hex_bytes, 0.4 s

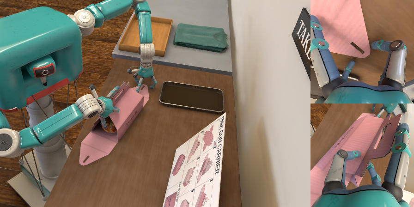R -119 851 930, 31 63 71, 92 -1 -40, 11, tips 0 -14 121, 88 0 115, 0 11 120, -87 0 116. L 19 967 1246, 0 100 -1, -91 1 41, 58, tips 0 35 117, 97 0 108, 0 -36 116, -94 0 111. Base. Camera 975, 5 66 75, 100 -8 0

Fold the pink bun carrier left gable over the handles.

8027FC7FF800800800EF58008008008008008008007F87F38008008008007FC8B580080080088480080080080080080080080080080E80080A800800800
